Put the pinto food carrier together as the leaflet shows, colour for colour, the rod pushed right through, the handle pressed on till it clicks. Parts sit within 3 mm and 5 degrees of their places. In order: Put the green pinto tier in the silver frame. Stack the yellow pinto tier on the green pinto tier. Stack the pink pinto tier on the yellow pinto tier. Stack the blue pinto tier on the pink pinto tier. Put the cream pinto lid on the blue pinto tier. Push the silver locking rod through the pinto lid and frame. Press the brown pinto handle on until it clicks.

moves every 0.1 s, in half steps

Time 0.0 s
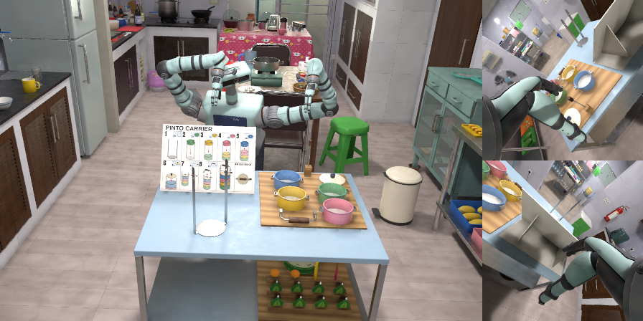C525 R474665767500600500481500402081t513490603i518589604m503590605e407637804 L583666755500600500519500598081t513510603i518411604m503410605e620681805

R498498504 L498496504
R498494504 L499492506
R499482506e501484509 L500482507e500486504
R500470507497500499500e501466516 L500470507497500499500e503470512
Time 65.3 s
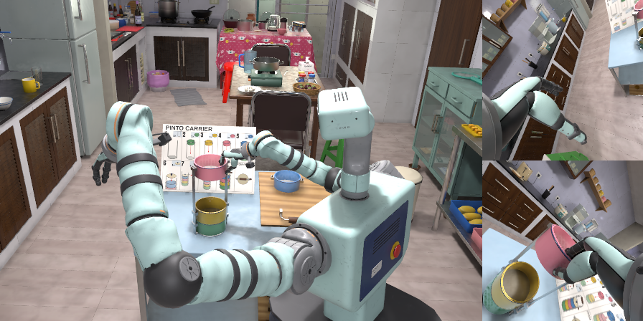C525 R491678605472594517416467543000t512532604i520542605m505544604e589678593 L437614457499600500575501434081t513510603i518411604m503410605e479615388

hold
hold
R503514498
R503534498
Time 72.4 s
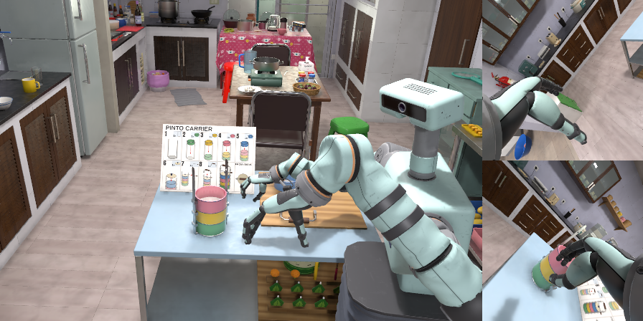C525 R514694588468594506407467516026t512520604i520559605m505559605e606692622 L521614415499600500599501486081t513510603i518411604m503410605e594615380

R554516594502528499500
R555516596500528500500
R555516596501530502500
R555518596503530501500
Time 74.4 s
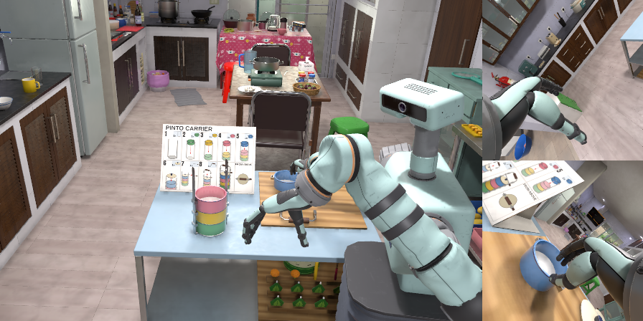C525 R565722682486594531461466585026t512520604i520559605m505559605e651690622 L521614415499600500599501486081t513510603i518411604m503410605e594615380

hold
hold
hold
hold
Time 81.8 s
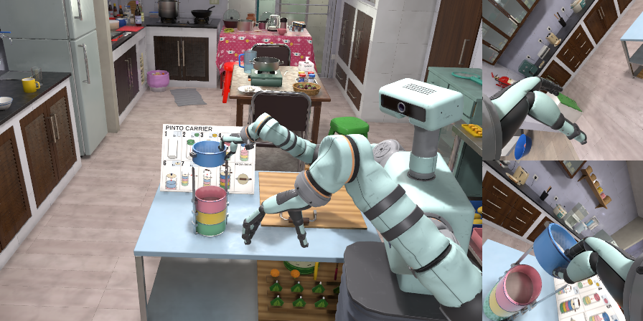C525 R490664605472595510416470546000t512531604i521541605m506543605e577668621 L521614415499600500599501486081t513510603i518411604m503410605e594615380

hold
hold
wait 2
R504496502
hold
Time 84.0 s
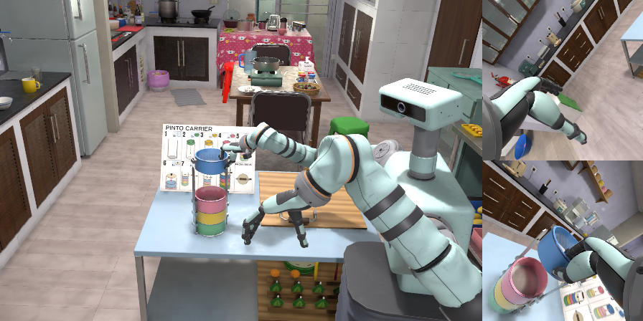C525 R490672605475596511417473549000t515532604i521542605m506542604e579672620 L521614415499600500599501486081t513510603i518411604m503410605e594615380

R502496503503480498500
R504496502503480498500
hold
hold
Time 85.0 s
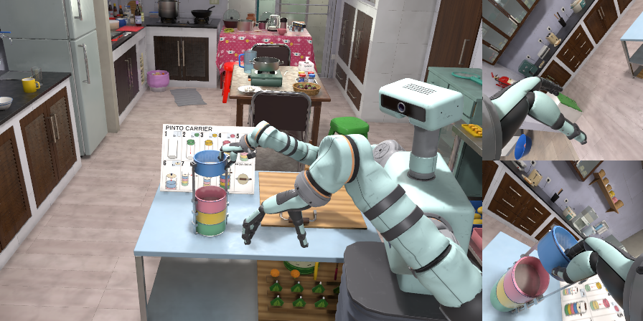C525 R490674605476597509411474537000t514532604i520542605m506542605e581671623 L521614415499600500599501486081t513510603i518411604m503410605e594615380

R503512501
R503512501t505535479
R503510501
R503506501
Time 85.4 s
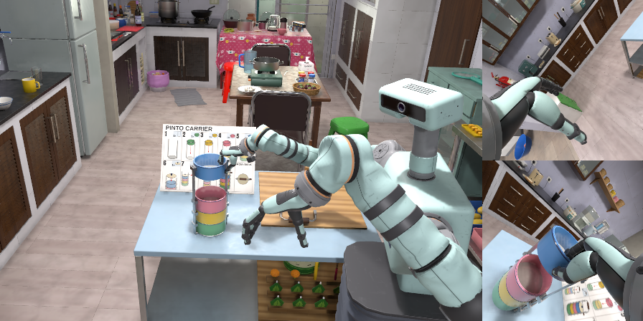C525 R490677605476597509411474537000t514532604i520542605m506542605e582673623 L521614415499600500599501486081t513510603i518411604m503410605e594615380

hold
hold
hold
R503512501
R503530501
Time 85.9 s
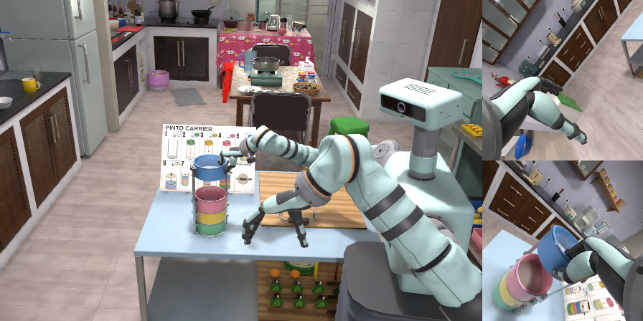C525 R490679606476597509411474537000t514532604i520542605m506542605e583674623 L521614415499600500599501486081t513510603i518411604m503410605e594615380

R504550500501500502500
R504566500
R503566501
R503554501499500503500
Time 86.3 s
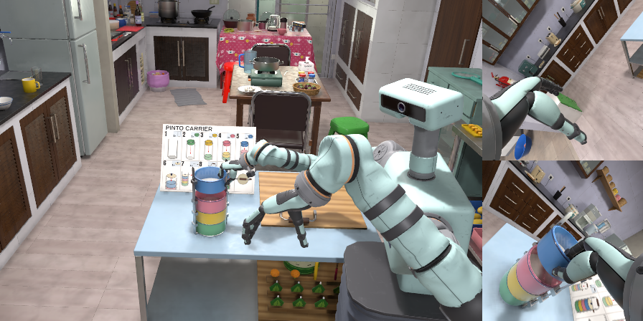C525 R490692606476597509411474537000t514532604i520542605m506542605e587680622 L521614415499600500599501486081t513510603i518411604m503410605e594615380

R504538500
R504524500t503527487i496488495m498486491
Rt501510496i499496498m499495497
R503500501t500499500i500501500m500501500
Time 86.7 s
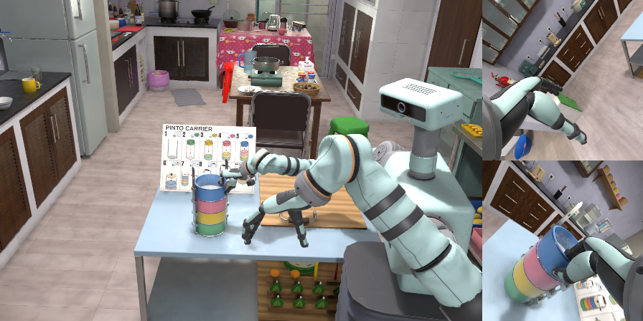C525 R490699605475596509411473537000t514531604i521542606m505542605e589683621 L521614415499600500599501486081t513510603i518411604m503410605e594615380

Rt500499500m500501500
Rt500499500i500502500m500502500
Rt500499500i500502500m500502500
Rt500495499i500508500m500507499
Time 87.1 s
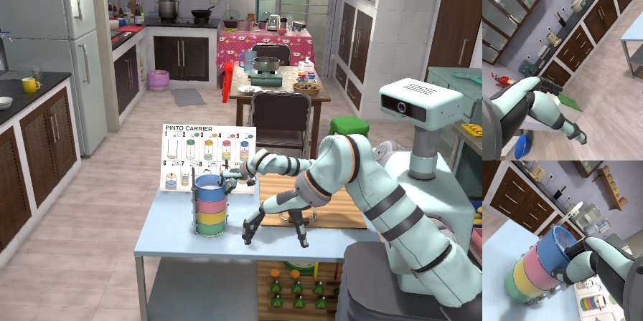C525 R490699605475596509411473537003t514529604i521545606m505545605e589683621 L521614415499600500599501486081t513510603i518411604m503410605e594615380

Rt500489500i500515500m500513500
Rt499489500i500512500m500512500
Rt499495501i499507500
Rt499500500
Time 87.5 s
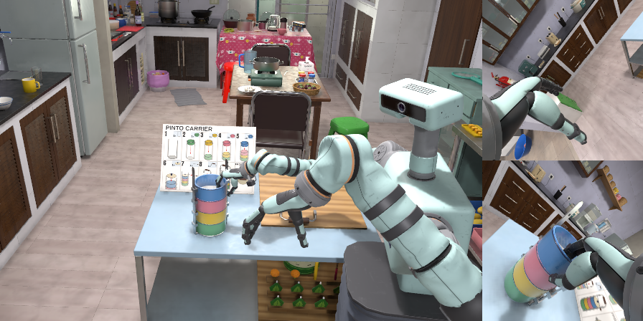C525 R490699605475596509411473537026t513519604i521557606m506557605e589683621 L521614415499600500599501486081t513510603i518411604m503410605e594615380

Rt500502500
hold
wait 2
R501464502
R503432498
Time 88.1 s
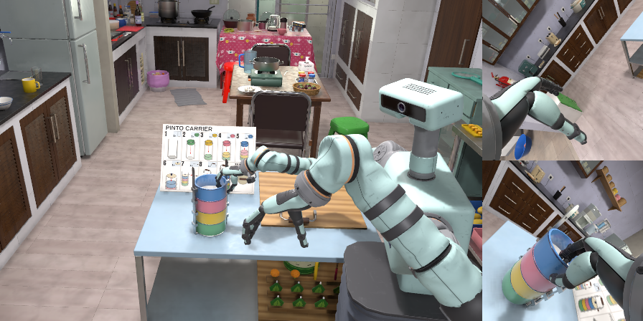C525 R490694606475596509411473537025t513521604i520558606m506558605e588682621 L521614415499600500599501486081t513510603i518411604m503410605e594615380

R516422480
R529426464
R551436457499504498500e491484504
R571454466499510498500t500497500i500503499m500503500
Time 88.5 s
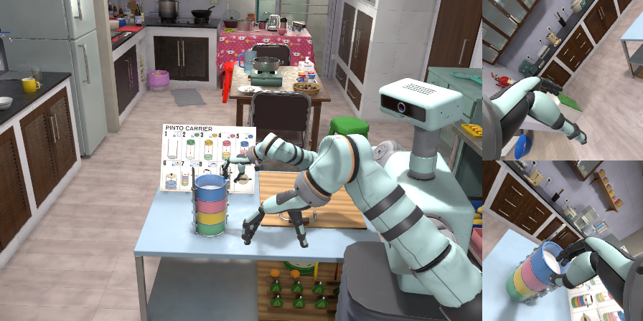C525 R496681599475596509411473538025t513521604i520558606m506558605e585678622 L521614415500600500599500486081t513510603i518411604m503410605e594615380

R579480508499518498500t500494500i500507499m500506500
R580506553498524497500i500506500
R580518577495526496500
R579522582495526496500
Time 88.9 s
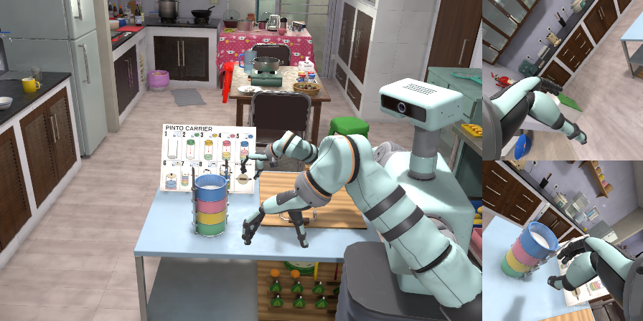C525 R515681609477597511419475554036t513515604i520564605m506564605e597679628 L521614415499600500599501486081t513510603i518411604m503410605e594615380

R576522582498526497500
R575522580498526497500
R575522580498528497500
R576522582498528497500
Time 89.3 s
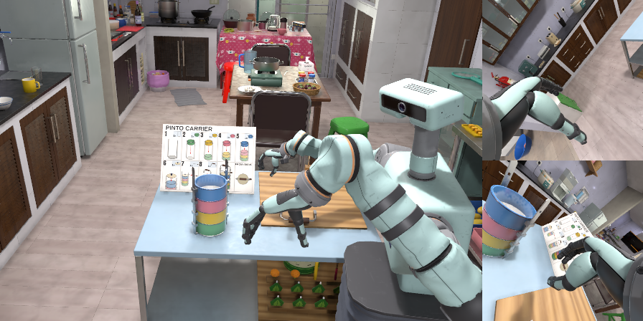C525 R532686626481597512431478569037t513515604i520564605m506564605e616678634 L521614415499600500599501486081t513510603i518411604m503410605e594615380

R576522582498526497500
R576522582498526497500
R576522582498528497500
R576522582498528497500e568510487
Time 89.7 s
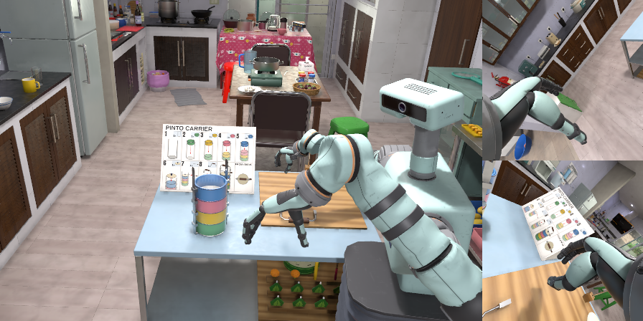C525 R548691644485598513445481581037t513515604i520564605m506564605e634678634 L521614415499600500599501486081t513510603i518411604m503410605e594615380

R576522582498526497500
R575522580498526497500
R578522580498528497500
R578522580498528497500
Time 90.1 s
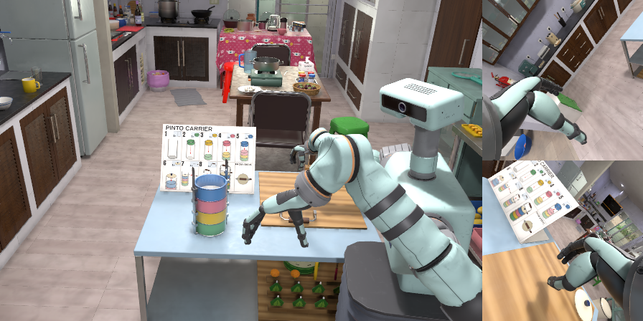C525 R564696661490599513462484591037t513515604i520564605m506564605e648680630 L521614415499600500599501486081t513510603i518411604m503410605e594615380

R578522580498526497500
R578522580500526496500
R576522582500526496500
R575522580498528497500
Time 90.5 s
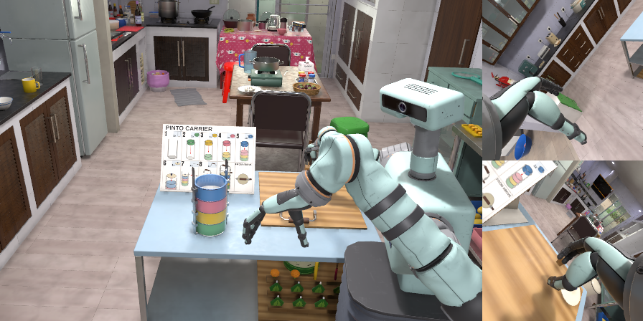C525 R580701678494599512479487597037t513515604i520564605m506564605e656681627 L521614415499600500599501486081t513510603i518411604m503410605e594615380

R575522580499528498500
R578522580499526498500
R578522580498526497500
R578522580498526497500
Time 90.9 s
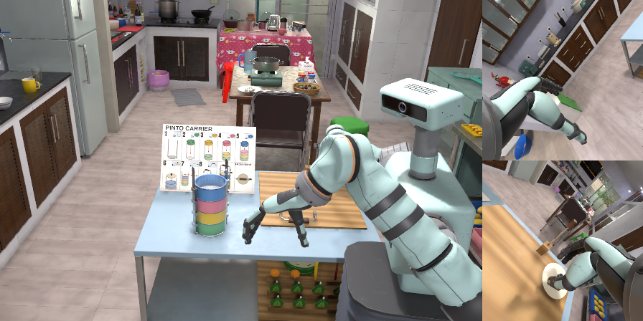C525 R597707696498599510498490599037t513515604i520564605m506564605e658680626 L521614415499600500599501486081t513510603i518411604m503410605e594615380

R577522579499526498500
R574522578501526497500e493486512
R565532568500522496500
R553542552501518497500
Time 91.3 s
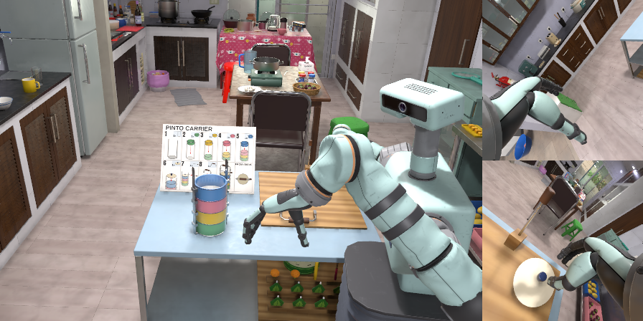C525 R611713711501600508515492599037t513515604i520564605m506564605e657678628 L521614415499600500599501486081t513510603i518411604m503410605e594615380

R531554530502512499500
R515558512
R506536501
R502510499
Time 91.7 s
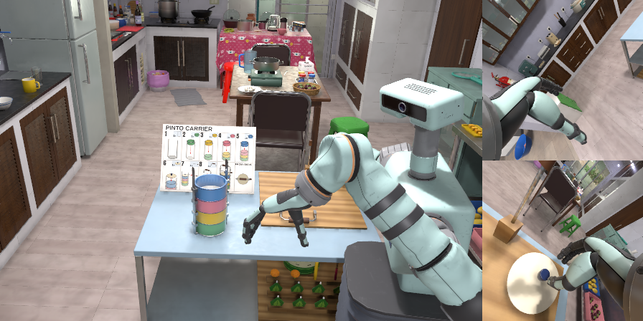C525 R614723714502600508519491598037t513515604i520564605m506564605e654681627 L521614415499600500599501486081t513510603i518411604m503410605e594615380

hold
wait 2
R502498499
hold
R501498497
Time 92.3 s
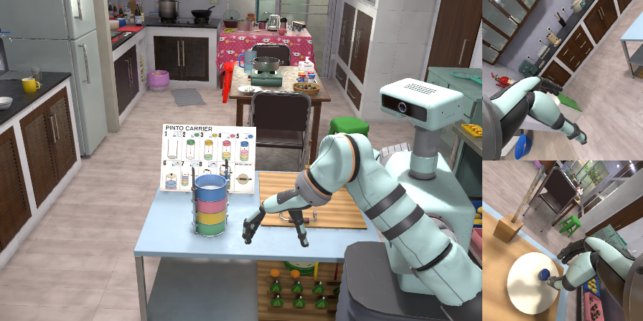C525 R614723714502600509519491598037t513515604i520564605m506564605e654681627 L521614415499600500599501486081t513510603i518411604m503410605e594615380

hold
hold
hold
R499516498
R498536497
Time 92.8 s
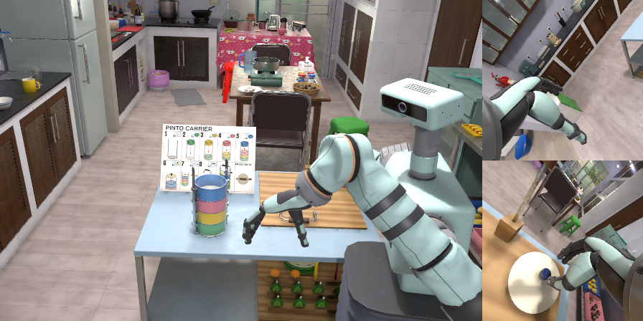C525 R614725714502600509519491598037t513515604i520564605m506564605e654682627 L521614415499600500599501486081t513510603i518411604m503410605e594615380

R499544498
R499542498
R502524499
R502506499
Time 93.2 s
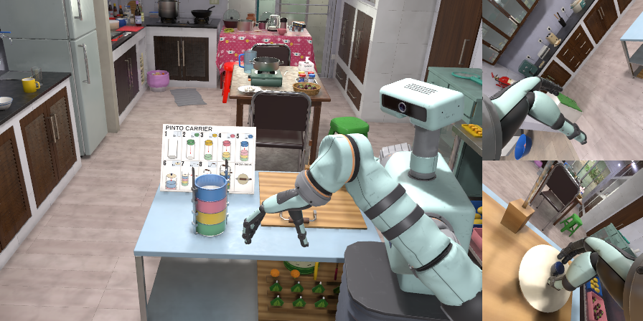C525 R614734713502600509519491598037t513515604i520564605m506564605e652685626 L521614415499600500599501486081t513510603i518411604m503410605e594615380

hold
Rt500503500i500497500m500497500
Rt500505500i500495500m500495500
Ri500495500
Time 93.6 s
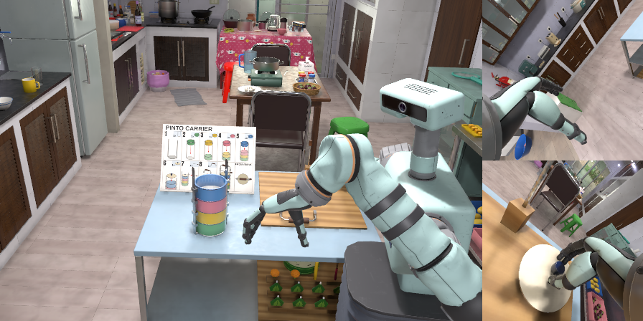C525 R614734713502600509519491598030t513518604i520561605m506561605e652685626 L521614415499600500599501486081t513510603i518411604m503410605e594615380

Rt500504500i500495500m500495500
Rt500503500i500494500m500495500
Rt500503500i500495500m500495500
Rt500503500i500494500m500495500
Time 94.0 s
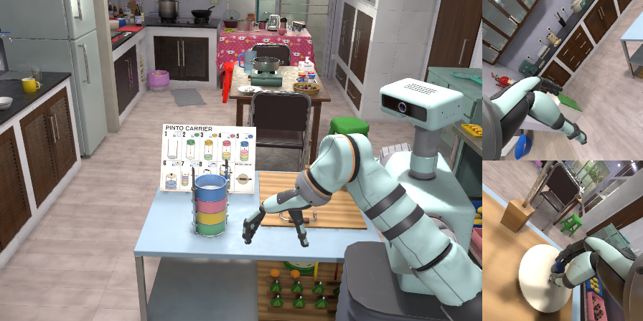C525 R614734713502600509519491598021t513521604i520555606m506555605e652685626 L521614415499600500599501486081t513510603i518411604m503410605e594615380

Rt500504500i500494500m500495500
Rt500499500i500498500m500499500
Rt500505499i499498499m500498499
Rt501511497i499496498m500496498
Rt501515496i499494497m499495497
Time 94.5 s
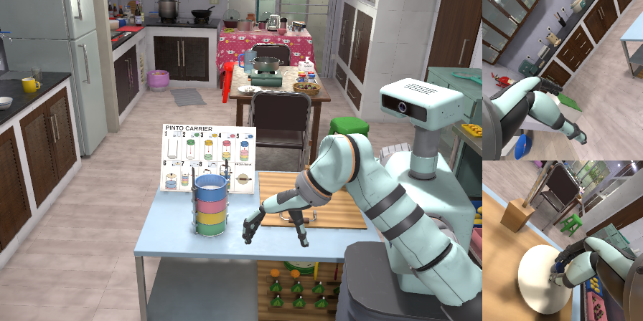C525 R614734713502600509519491598018t513522604i520552605m506553605e652685626 L521614415499600500599501486081t513510603i518411604m503410605e594615380

R500494500t501513497i499494498
R500484500t501513497i499493498m499494498
R502472499
R502458499
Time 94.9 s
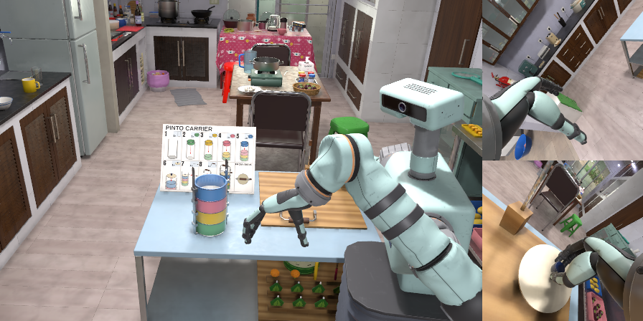C525 R614732714502600509519491598017t513523604i520552605m505553605e652684626 L521614415499600500599501486081t513510603i518411604m503410605e594615380

R501446497
R502440499e513476509
R502446499
R502464499
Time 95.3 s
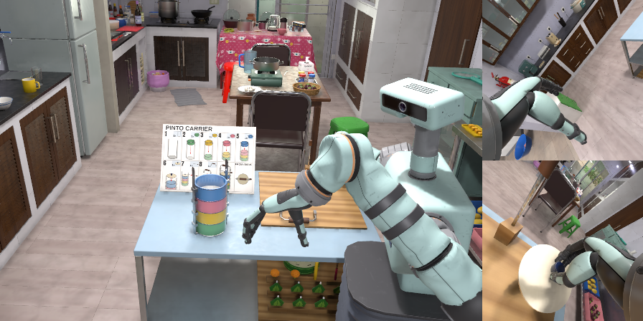C525 R614720713502600509518491598017t513523604i520552605m505553605e655680628 L521614415499600500599501486081t513510603i518411604m503410605e594615380

hold
hold
hold
R484486486500496500500
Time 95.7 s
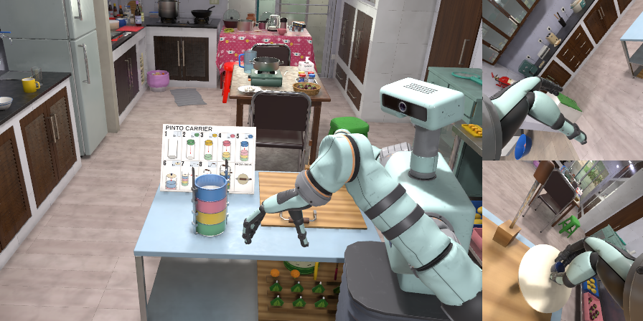C525 R614719713502600509519491598017t513523604i520552605m505553605e655679628 L521614415499600500599501486081t513510603i518411604m503410605e594615380

R466474470500490500500
R447462455500486500500
R434454445498484501500
R427450438498482501500
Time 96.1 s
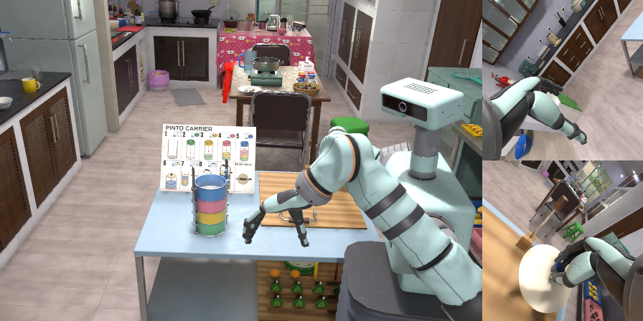C525 R603712705501600509509491599017t513523604i520552605m505553605e655680627 L521614415499600500599501486081t513510603i518411604m503410605e594615380

R427448438500480500500
R427448438499480498500e483490514
R425448439497480499500e476486518
R425448439498480501500e471486518
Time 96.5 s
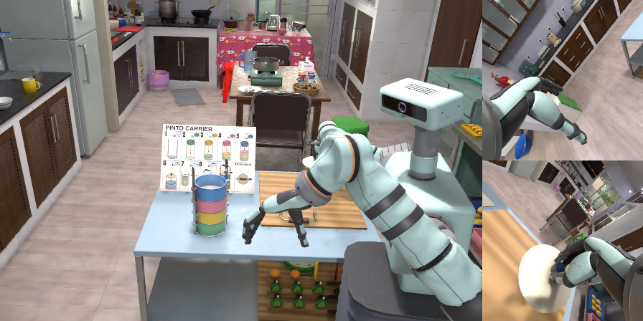C525 R586702692500600509494491599017t513523604i520552605m505553605e651679630 L521614415499600500599501486081t513510603i518411604m503410605e594615380

R427448438498482501500
R427448438497482499500
R425448439497480499500
R425448439498480501500
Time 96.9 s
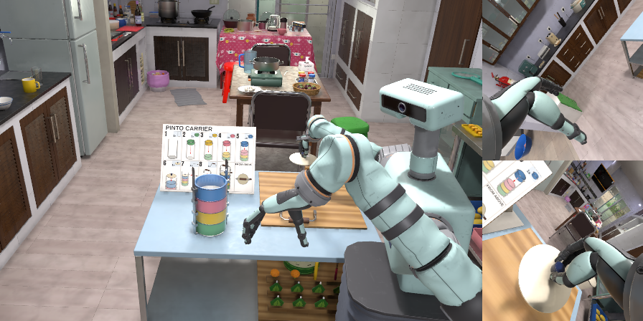C525 R572692680499600509482492598017t513523604i520552605m505553605e643675634 L521614415499600500599501486081t513510603i518411604m503410605e594615380

R427448438500480500500
R427448438500480500500
R427448438498482501500
R427446438498482501500
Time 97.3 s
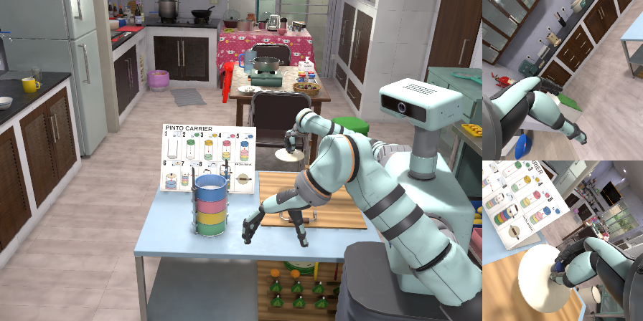C525 R553681665499600509467491594017t513523604i520552605m505553605e631667639 L521614415499600500599501486081t513510603i518411604m503410605e594615380

R428446437498480501500
R428446440498480501500e432466506
R428448440498480501500
R425448439498480501500t500513496m501494498
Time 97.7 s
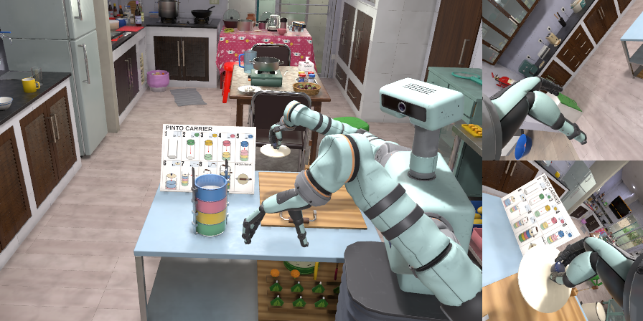C525 R539672654498600508455492589017t513523604i520552605m505553605e616658640 L521614415499600500599501486081t513510603i518411604m503410605e594615380

R425450439498480501500
R423450440498480501500e412490481
R422452441499478503500e409496473
R416460444499478503500e408502464
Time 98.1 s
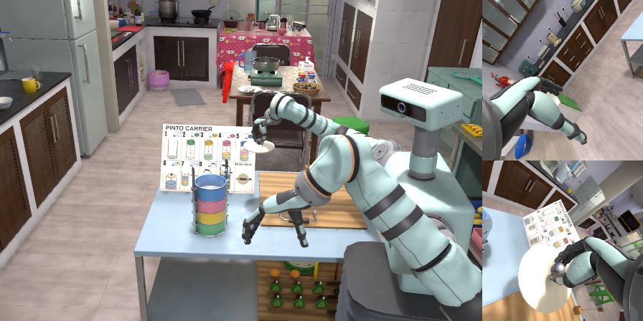C525 R520661639497600507441493580017t512523604i520552605m506553605e598654637 L521614415499600500599500486081t513510603i518411604m503410605e594615380

R413468447498476501500
R412480445498476501500
R412488440499476503500
R414492437501478502500
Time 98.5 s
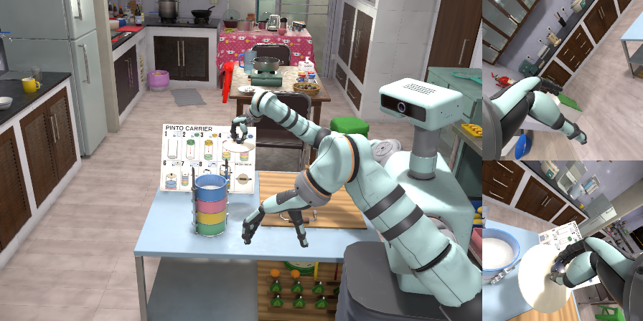C525 R500657627497600506428494569017t512523604i520552605m506553605e579654627 L521614415499600500599501486081t513510603i518411604m503410605e594615380

R417494434501478502500
R417496434499478503500
R422502438499478503500
R445528455501484502500
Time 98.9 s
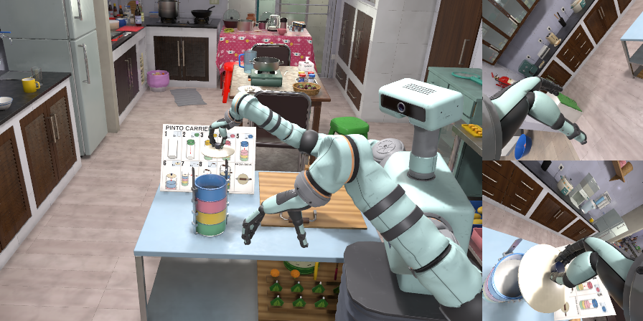C525 R481657614496600505418494556017t512523604i520552605m506553605e565652615 L521614415499600500599501486081t513510603i518411604m503410605e594615380

R469552475499492503500
R488568489499496503500
R499572498t502513496m499493497
R504572502
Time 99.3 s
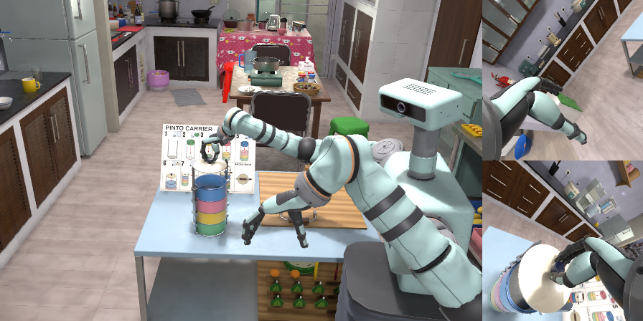C525 R477671610495600505415493553017t512523604i520552605m506553605e565659613 L521614415499600500599501486081t513510603i518411604m503410605e594615380

R503566501
R502538499
R503510501
hold
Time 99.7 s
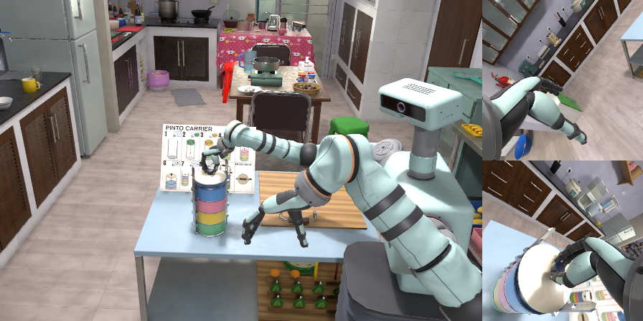C525 R477680610495600505415493553017t513523604i520552605m505553605e567664613 L521614415499600500599501486081t513510603i518411604m503410605e594615380

R503496501
hold
hold
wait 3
R504494502
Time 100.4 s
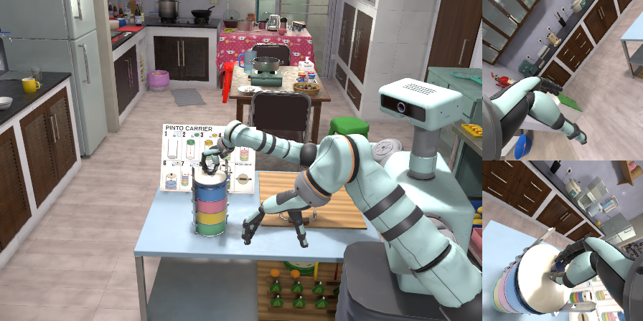C525 R477680610495600505415493553017t513523604i520552605m505553605e567664613 L521614415499600500599501486081t513510603i518411604m503410605e594615380

hold
R503496501
hold
R503498501
R504504502
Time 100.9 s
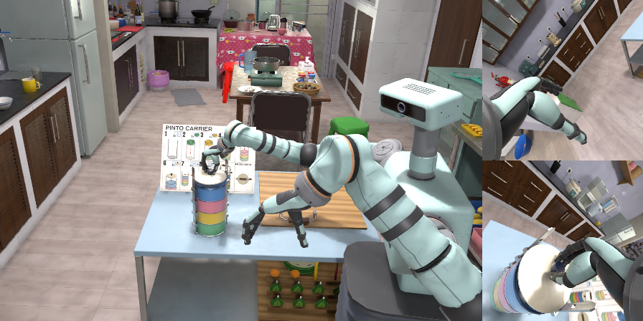C525 R477680610495600505415493553017t513523604i520552605m505553605e567664613 L521614415499600500599501486081t513510603i518411604m503410605e594615380

R503512505
R504514507498500501500
R503512505
R504512502
